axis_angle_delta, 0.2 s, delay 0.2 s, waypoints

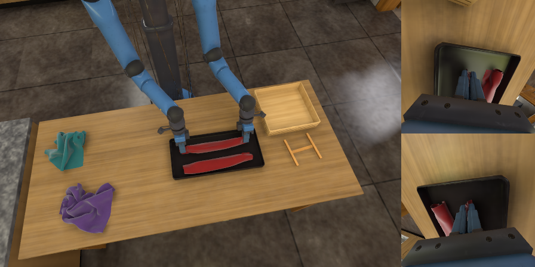R 571 16 33, 40 0 -92, -92 3 -39, 7. L 577 345 31, 39 0 -92, 92 -3 39, 7. Base. Camera 1029 44 1121, -44 6 -90, 19 98 -2

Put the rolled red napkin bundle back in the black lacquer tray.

right position: -1.2 0.0 -0.6; rotation: -0.01 1.00 0.00 8.5; gripper: 0.8
left position: -1.1 0.1 -0.5; rotation: 0.01 1.00 -0.01 8.6; gripper: 0.7
base: 0.0 0.0 0.0
